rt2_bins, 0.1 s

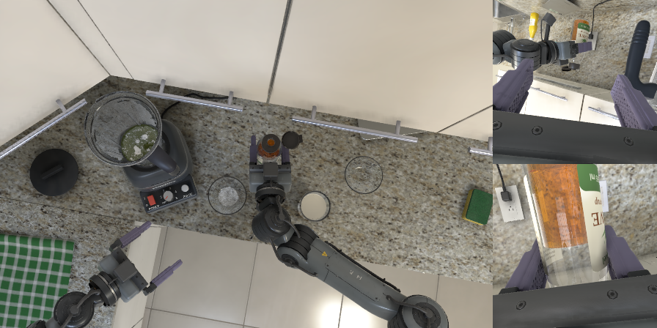R 720 -334 301, 87 -35 -34, 37 93 -1, 63. L 582 -23 399, 28 -85 -44, 95 31 0, 94. Base. Camera 551 -191 1386, 13 -7 -99, -37 -93 1

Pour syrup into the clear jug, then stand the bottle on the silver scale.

0 128 128 128 128 128 128 99 128 128 128 128 128 128 0 128 127 128
